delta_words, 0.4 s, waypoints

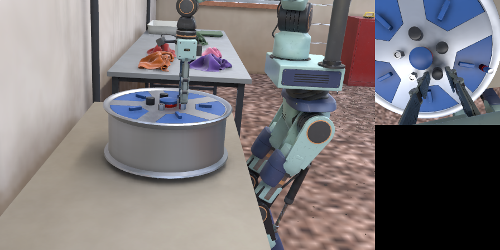R 5 356 1336, 0 100 0, -9 0 100, 44. Base. Camera 567, 2 33 94, 100 -5 0

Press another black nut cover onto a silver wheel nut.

R up 6 tipaway 1 B500500500
